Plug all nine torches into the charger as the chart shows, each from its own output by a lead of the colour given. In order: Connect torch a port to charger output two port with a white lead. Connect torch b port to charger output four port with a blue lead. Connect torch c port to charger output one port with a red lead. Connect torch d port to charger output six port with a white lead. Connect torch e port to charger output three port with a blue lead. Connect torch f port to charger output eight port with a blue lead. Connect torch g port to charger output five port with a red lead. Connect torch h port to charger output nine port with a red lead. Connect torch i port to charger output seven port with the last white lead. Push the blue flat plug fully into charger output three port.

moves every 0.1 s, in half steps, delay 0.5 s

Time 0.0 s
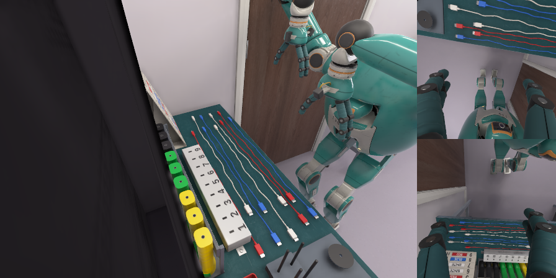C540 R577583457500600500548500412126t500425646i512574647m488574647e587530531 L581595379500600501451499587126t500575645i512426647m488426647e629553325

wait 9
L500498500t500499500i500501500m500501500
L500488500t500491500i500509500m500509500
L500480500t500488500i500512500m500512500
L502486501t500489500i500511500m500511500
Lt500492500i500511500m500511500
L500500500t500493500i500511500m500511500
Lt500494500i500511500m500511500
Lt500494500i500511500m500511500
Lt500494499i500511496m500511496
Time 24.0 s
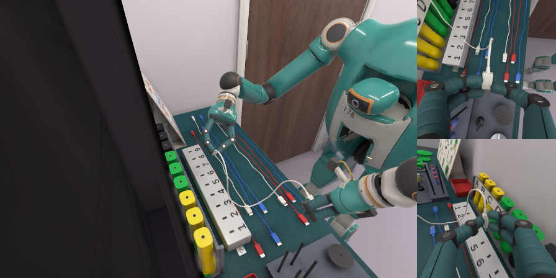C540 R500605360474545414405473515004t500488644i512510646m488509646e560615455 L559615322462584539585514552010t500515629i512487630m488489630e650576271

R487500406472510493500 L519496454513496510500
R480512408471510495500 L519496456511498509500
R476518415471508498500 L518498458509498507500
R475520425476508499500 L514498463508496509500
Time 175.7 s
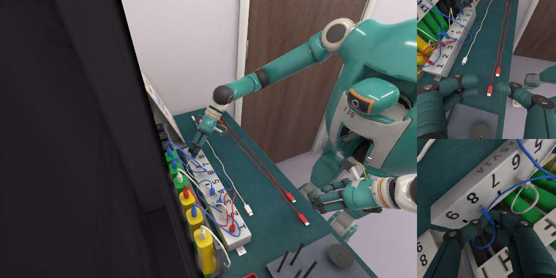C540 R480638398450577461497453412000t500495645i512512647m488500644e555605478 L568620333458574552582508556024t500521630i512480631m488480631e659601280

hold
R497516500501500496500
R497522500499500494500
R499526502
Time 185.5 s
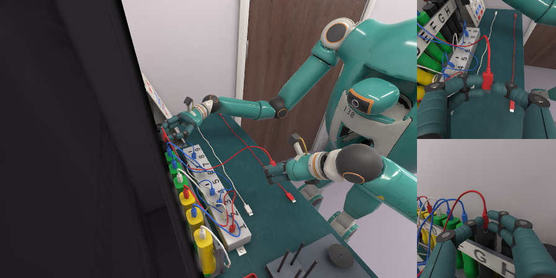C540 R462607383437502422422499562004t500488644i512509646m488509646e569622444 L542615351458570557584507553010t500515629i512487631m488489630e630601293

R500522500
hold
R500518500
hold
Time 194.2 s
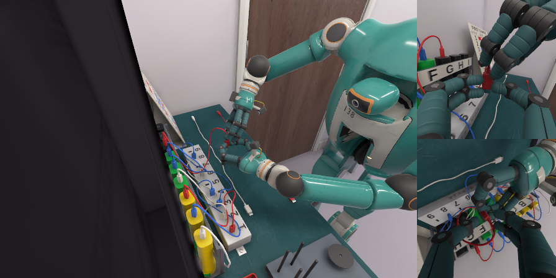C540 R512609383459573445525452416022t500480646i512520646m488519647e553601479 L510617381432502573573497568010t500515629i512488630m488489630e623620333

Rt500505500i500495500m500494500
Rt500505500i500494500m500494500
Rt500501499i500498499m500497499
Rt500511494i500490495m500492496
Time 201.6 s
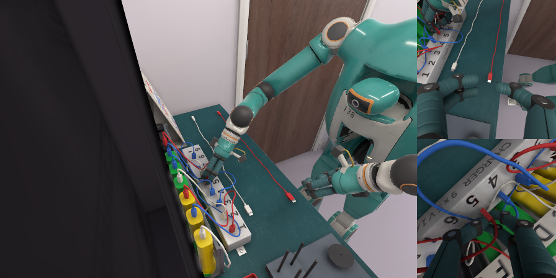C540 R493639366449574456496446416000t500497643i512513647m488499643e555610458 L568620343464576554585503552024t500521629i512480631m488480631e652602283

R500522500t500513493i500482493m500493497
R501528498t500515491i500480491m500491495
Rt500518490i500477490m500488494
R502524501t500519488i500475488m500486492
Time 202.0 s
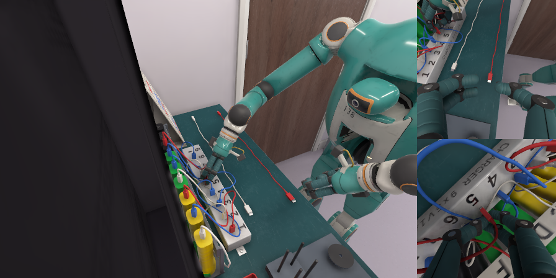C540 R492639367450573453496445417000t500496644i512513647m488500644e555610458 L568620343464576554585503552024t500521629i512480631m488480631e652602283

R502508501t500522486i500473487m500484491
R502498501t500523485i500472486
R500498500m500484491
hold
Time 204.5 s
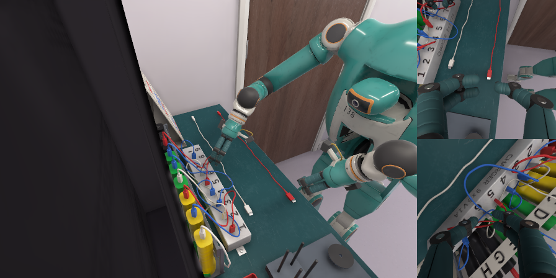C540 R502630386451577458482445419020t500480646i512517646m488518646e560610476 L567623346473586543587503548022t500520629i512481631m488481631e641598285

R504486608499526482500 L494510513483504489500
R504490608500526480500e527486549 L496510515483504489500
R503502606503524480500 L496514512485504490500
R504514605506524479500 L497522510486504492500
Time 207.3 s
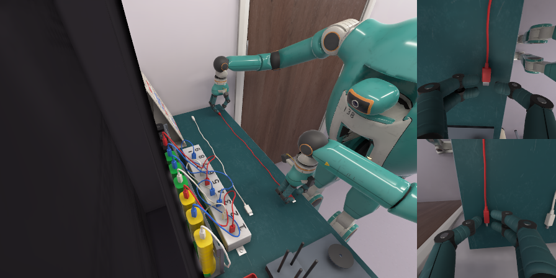C540 R509651489496600498408496461015t500483645i512515647m488516647e581599514 L565654354501600500593499538022t500520629i512481631m488481631e618599303

Rt500505500i500494500m500495500 L500502500t500497500i500505500m500505500
Rt500505498i500496498m500496498 Lt500502500i500501500m500505500
Rt500517492i500487494m500487494 Lm500502500
Rt500527484i500479489m500480489 Lt500498498i500503498m500502498
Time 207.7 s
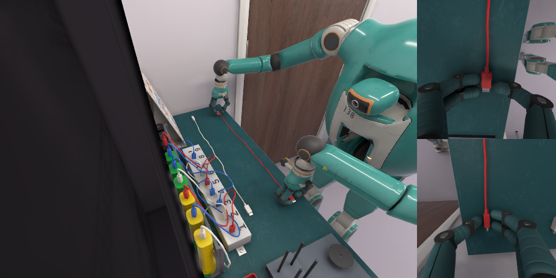C540 R509653489496600499408496461012t500484646i512514647m488514647e582599513 L565657354501600500593499538019t500518629i512483631m488483631e618600303

R498506499499500502500t500530482i500477488m500478488 Lt500493496i500506497m500503497
Rm500478489 Lt500490495i500508497m500505497
Li500507497
R498502499t500528484 Lt500491496i500507497m500506497
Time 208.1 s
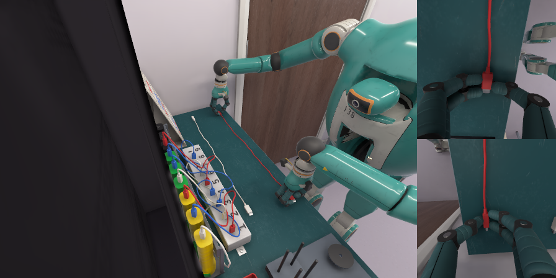C540 R509653489496600499408496461007t500487646i512511647m488511647e582599513 L565658354500600500593500538013t500517630i512486631m488488631e618600303

R498490499 L500494500i500508497
R498474496 L500486500m500507498
R495454491493502502500 L499472502i500508496
R489442481485504506500e496498499 L500462500
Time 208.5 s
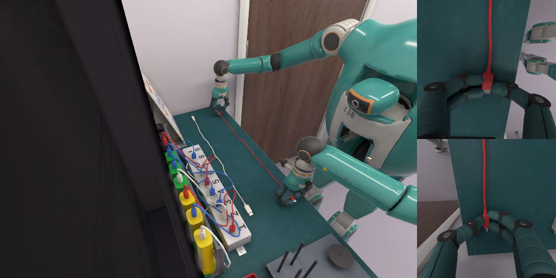C540 R509653489496600499408496461004t500489644i512510646m488510646e582599514 L565658354501600500593499538010t500515628i512487630m488488630e618600303

R482440468475508509500 L500456500
R476444456469510511500 L500454500
R471446447463510514500 L494456498504500501500
R469450442460512515500 L491460498509498505500
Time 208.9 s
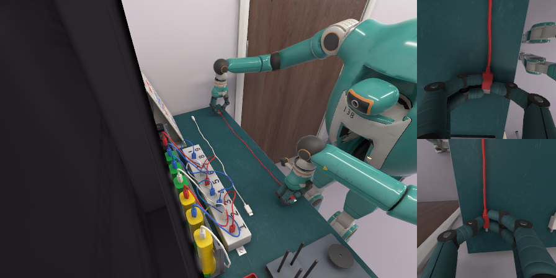C540 R509650488495600498408495461004t500489644i512510646m488510646e581598514 L565656354501600500593499538010t500515629i512487631m488489630e618599303

R469452442459514513500 L487466497512498507500
R467452441458512515500 L482470496517498508500
R467454441458512515500 L479472494518496509500
R469454440458514515500 L479474494518496509500
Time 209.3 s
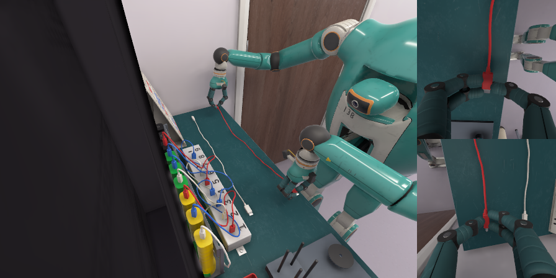C540 R504637480487597479407481470004t500489644i512510646m488510646e580600512 L565646354500600500593500538010t500515629i512487631m488489630e616595301

R468454437459514513500 L478474496520498510500
R467456436460514509500 L478474496520498510500
R464460429459514503500 L481476495518496509500
R462462422458516498500 L480476497520496510500
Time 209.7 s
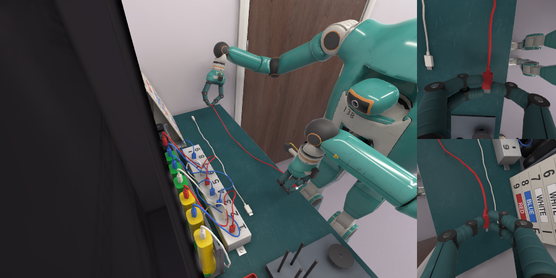C540 R496625466473583452408463488004t500489644i512510646m488510646e579607506 L561638354495599511592500540010t500515629i512487631m488489630e618594298

R460464418461518492500 L478476496520496510500
R461466414460518489500 L479474494520496510500
R461468414460516489500 L479474494520498510500
R461468414460516489500e482518420 L478476496518498509500e511500493
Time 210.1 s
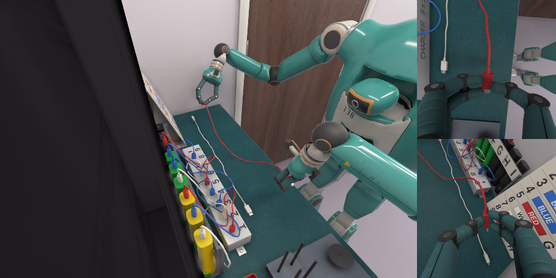C540 R487614449459559431412455514004t500489644i512510646m488510646e577613496 L556632353486595527591501542010t500515629i512487631m488489630e622595295

R458472414461518492500e487518413 L478476496518496509500
R457478415462518493500 L479474494520496510500
R453494415464516494500 L481476495521496509500
R450506418466516498500t500527484i500476487m500477488 L480476497520498510500
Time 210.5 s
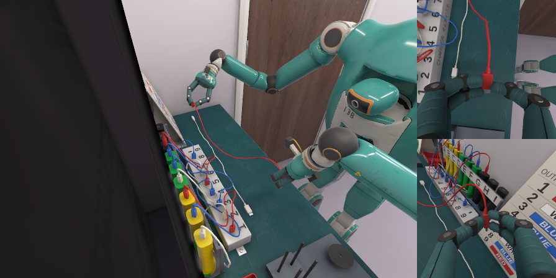C540 R479607433453542422412467535004t500489644i512510646m488510646e571618482 L551627352479590538589502545010t500515629i512487631m488489630e625596294

R450518425469516501500 L480478497518498509500
R454522436475514503500 L482480496517496508500
R466518453482510504500 L488486499511498506500
R479512471489508501500 L493490499506500505500
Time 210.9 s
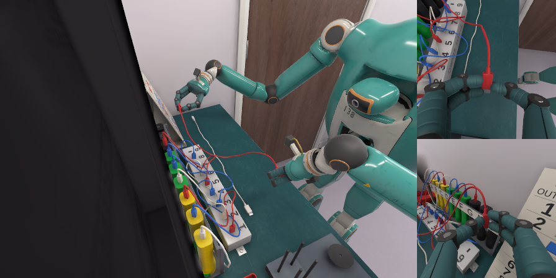C540 R469601414445521419416486553004t500489644i512510646m488510646e567621463 L547621352472582551588501547010t500515629i512487631m488489630e627597293

R489506489
R497502498499502502500
hold
hold
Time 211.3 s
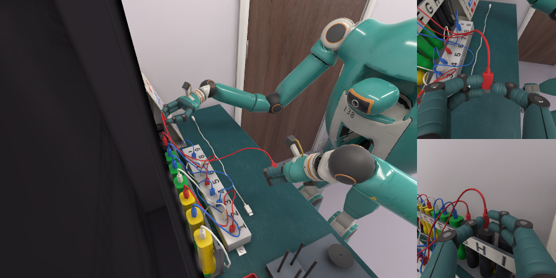C540 R458604398437504422422498563004t500489644i512510646m488510646e567621448 L542616351466572560587500549010t500515629i512487631m488489630e628599293

hold
hold
hold
R505508504500500497500
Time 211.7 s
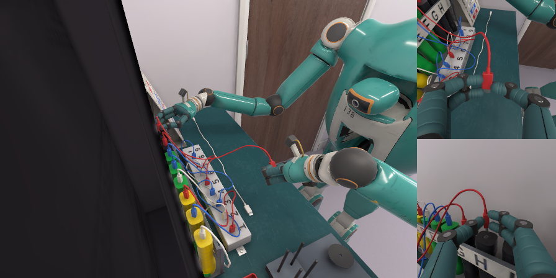C540 R456605395435500424424500565004t500489644i512510646m488510646e567620446 L542615351465571561587501549010t500515629i512487631m488489630e628599293

R508514506501500496500
R503514502
R498508496
R495506493
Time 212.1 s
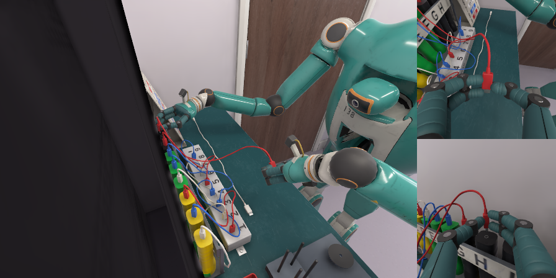C540 R456605395435500424424500565004t500489644i512510646m488510646e567620446 L542615351465571561587501549010t500515629i512487631m488489630e628599293

R497504495
R498508499
R500512500
R500518500
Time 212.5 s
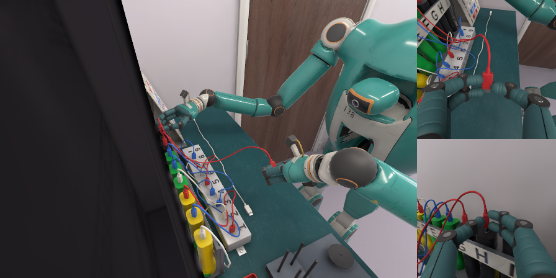C540 R457607396435502424424501565004t500489644i512510646m488510646e568621446 L542615351465571561587501549010t500515629i512487631m488489630e628599293

R500522500
hold
R498518499
R498516499
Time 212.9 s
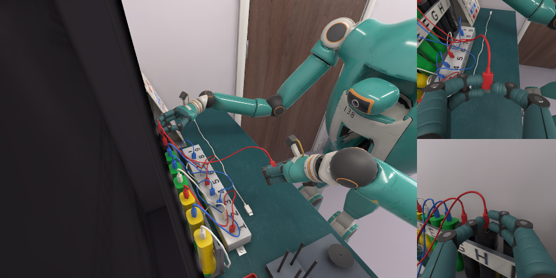C540 R457608395435501424424501565004t500489644i512510646m488510646e567621446 L542615351465571561587501549010t500515629i512487631m488489630e628599293

hold
Rt500521489i500482491m500483492
R498510499t500507497i500493498m500494498
R500504500t500499500i500501500m500501500
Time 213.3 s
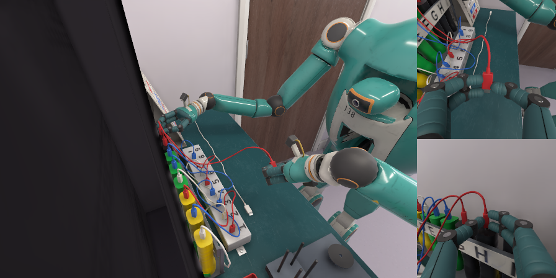C540 R457609395435501424424500565004t500489644i512510646m488510646e568621446 L542616351465571561587501549010t500515629i512487631m488489630e628599294

R500500500t500498500i500502500m500502500 Lt500492496i500509495m500507496
R500498497
R498494496501500498500
R498492496504500498500
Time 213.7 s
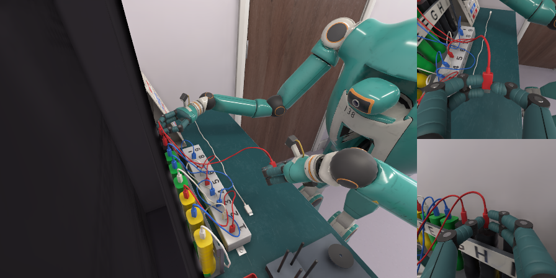C540 R457609396435501424424501565005t500488644i512510646m488511646e568621446 L542616351465571561587501549010t500515629i512487631m488489630e628599294

R497490495507500498500
R497490495507500498500t500498501i500496500m500496500
R498494496504500498500i500495500
R501502498m500501500
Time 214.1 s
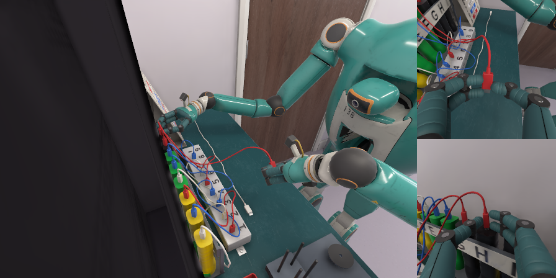C540 R457609395435502424424501565010t500486645i512513647m488513646e567621446 L542615351465571561587501549010t500515629i512487630m488489630e628599293

Ri500495500
Rt500501500i500499500m500499500
Rt500512495i500492496m500490496
Rt500518491i500488493m500484494
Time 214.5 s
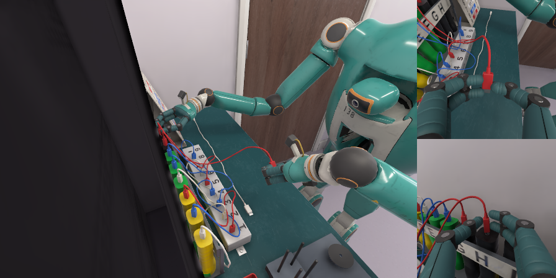C540 R456607394435506424424499565009t500484645i512510647m488512647e566620447 L542615351465571561587501549010t500515629i512487630m488489630e628599293

Rt500515493i500489495m500487495
Rt500517492i500487494m500485494
R499502502494500498500t500520490i500485493m500483493
R499504504482500496500t500522489i500484492m500482492
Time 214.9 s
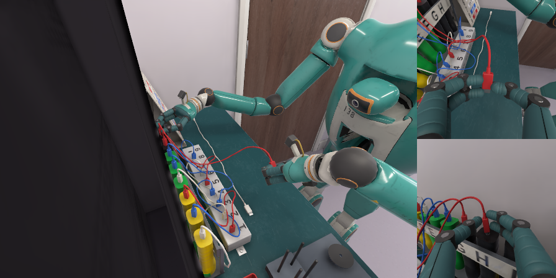C540 R456607394435507424424499565006t500485645i512507646m488511646e566620447 L542615351465571561587501549010t500515629i512487630m488489630e628599293

R502508504480500497500t500524487i500482490m500480490
R502514501t500527485i500480489m500478489
R500520500t500527484i500479488m500476488
R500526500
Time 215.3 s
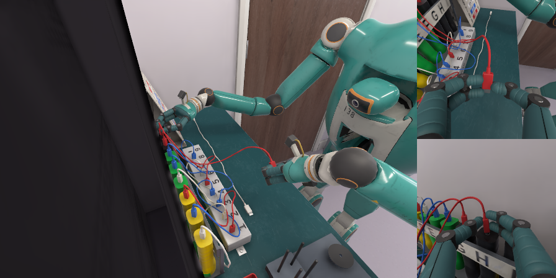C540 R456607394435506424424501565004t500487644i512506646m488510646e566620446 L542615351465571561587501549010t500515629i512487630m488489630e628599293

R500526500t500527484
hold
R501512498
R501502498
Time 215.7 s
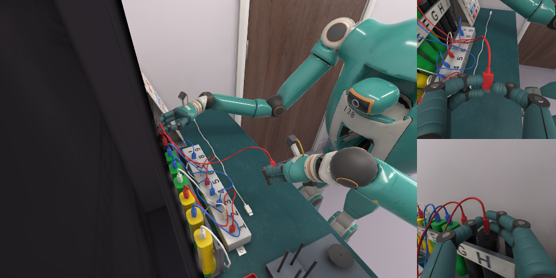C540 R456608395435498424424507565003t500488644i512506646m488510646e567620445 L542615351465571561587501549010t500515629i512487630m488489630e628599294

R501496498
hold
hold
hold
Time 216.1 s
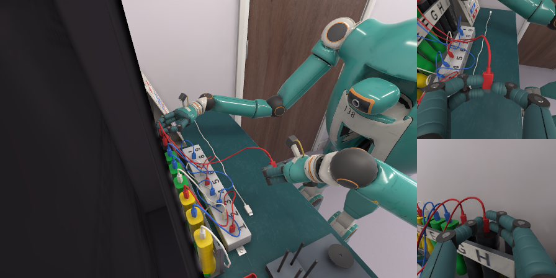C540 R456609395435499424424507565003t500488644i512506646m488510646e567621445 L542616351465571561587501549010t500515629i512487630m488489630e628599294

hold
Rt500525486i500481490m500479489
R500500500t500514494i500492496m500489495
Rt500500499i500505500m500501499
